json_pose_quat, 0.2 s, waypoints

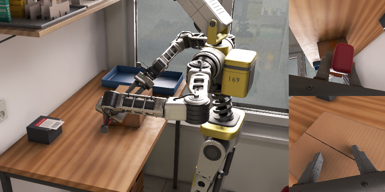R 445 48 119, 47 63 -62, 80 -60 0, 60. L 329 432 204, 39 -61 -69, 91 13 40, 22. Base. Camera -324 1486 873, 39 -82 -42, -90 -43 0
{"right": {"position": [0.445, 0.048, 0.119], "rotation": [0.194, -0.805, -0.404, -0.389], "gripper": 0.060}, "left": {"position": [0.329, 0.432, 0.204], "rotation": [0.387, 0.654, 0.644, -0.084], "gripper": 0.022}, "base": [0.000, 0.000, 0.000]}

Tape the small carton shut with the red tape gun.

{"right": {"position": [0.443, 0.047, 0.111], "rotation": [0.189, -0.810, -0.405, -0.380]}, "left": {"position": [0.338, 0.417, 0.243], "rotation": [0.406, 0.694, 0.594, -0.032], "gripper": 0.000}}
